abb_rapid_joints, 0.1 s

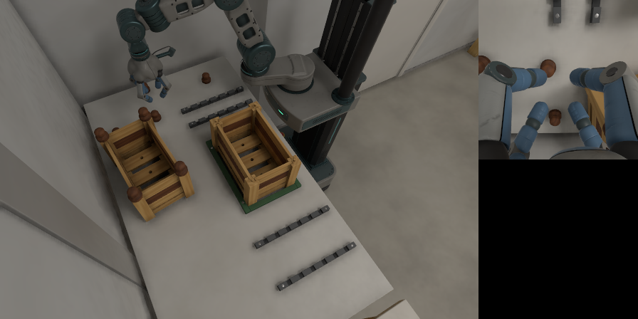R joints 21 -14 16 93 -1 72 -51, 599 -104 167, -1 1 -100, 70 71 0, 46, tips 0 -33 157, 33 0 158, 0 33 157, -33 0 157. Torso joints 590. Base. Camera 683 710 979, -24 -45 -86, -89 46 1
MoveAbsJ [21.0,-13.9,15.7,92.5,-1.3,72.4,-51.1], vmax, fine, tool0;
g_MoveTo 46.3;
Set_thumb [0.0,-32.7,157.3];
Set_index [32.9,0.0,157.8];
Set_middle [0.0,32.6,157.4];
Set_ring [-32.7,0.0,157.3];
Set_torso [589.6];
Set_base [0.0,0.0,0.0];

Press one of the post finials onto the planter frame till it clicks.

MoveAbsJ [22.3,-13.4,22.7,92.9,-0.3,64.2,-53.8], vmax, fine, tool0;
Set_thumb [0.0,-32.8,157.3];
Set_index [33.0,0.0,157.7];
Set_middle [0.0,32.7,157.4];
Set_ring [-32.7,0.0,157.2];
Set_base [0.3,0.0,0.0];
